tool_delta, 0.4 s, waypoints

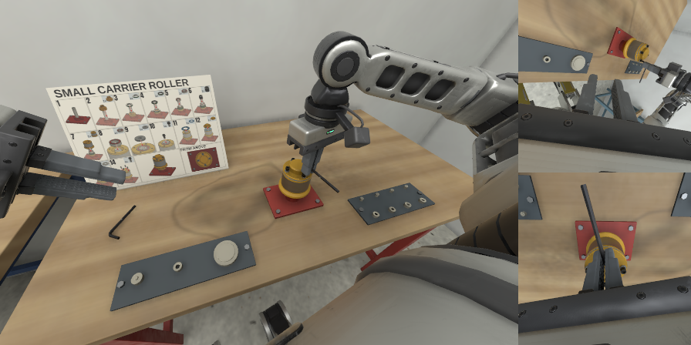R 112 266 286, 0 100 0, -86 0 -51, 4. L -211 182 162, 63 71 33, 63 -71 32, 23. Base. Camera 421, 0 70 72, 100 0 0

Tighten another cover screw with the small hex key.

R496506501500501612496 L500500500 B500500500
